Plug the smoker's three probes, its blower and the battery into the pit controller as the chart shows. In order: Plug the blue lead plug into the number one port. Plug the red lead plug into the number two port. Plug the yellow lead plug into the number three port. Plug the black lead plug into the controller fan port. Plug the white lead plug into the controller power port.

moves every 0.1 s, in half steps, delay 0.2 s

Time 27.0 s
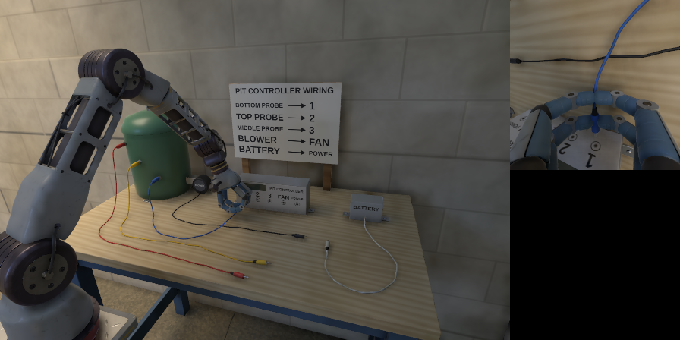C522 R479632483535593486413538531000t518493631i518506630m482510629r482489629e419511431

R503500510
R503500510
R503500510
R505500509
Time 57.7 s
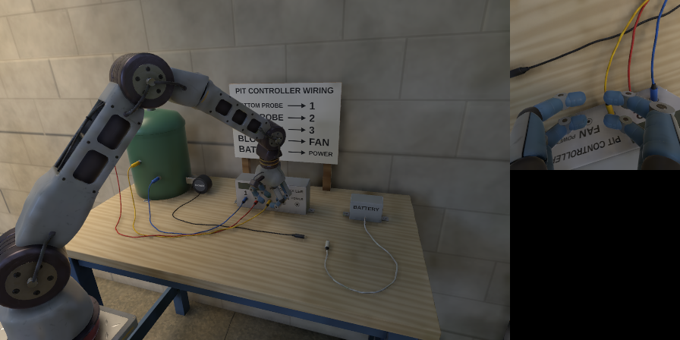C522 R506623476504598520423491564022t518481630i518519630m482519630r482481631e438512415

R523492452524568494500
R532500450514570515500
R533502451503568530500
R534508453492564539500
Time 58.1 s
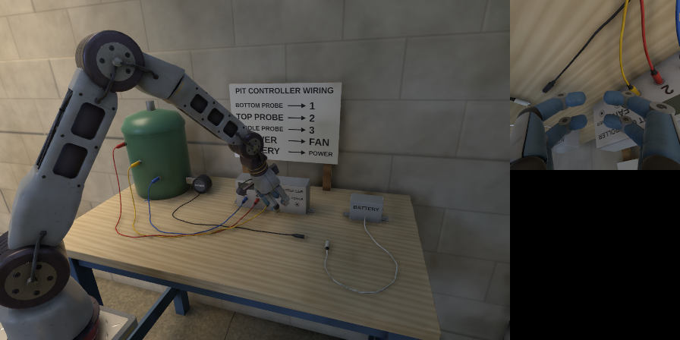C522 R510620467533591526459489591022t518481630i518519630m482519630r482481631e429504407

R530514457486558544500
R529524462483554543500
R525530468483548536500
R517532479489534521500
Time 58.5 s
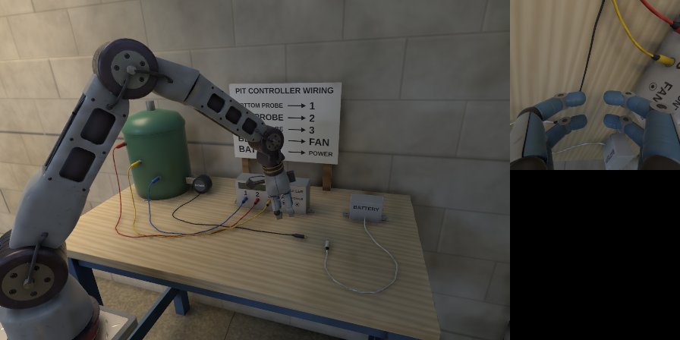C522 R516622456517598510509488599022t518481630i518519630m482519630r482481631e438509408

R509528488496516508500
R504518495500506503500
R502510499
hold
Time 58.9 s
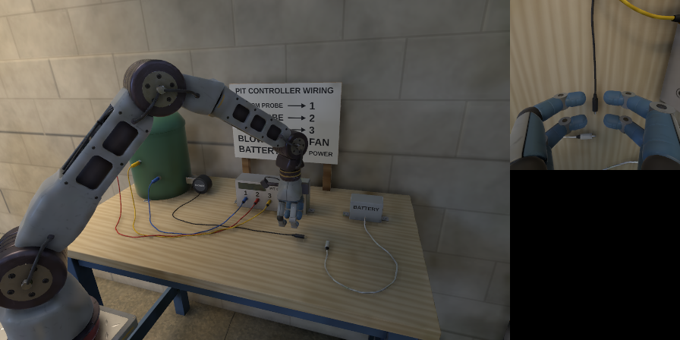C522 R520628451500600500534500594022t518481630i518519630m482519630r482481631e448518411

hold
R502520499499502498500
R505540496m500499500r500501500
R506548498500502500500
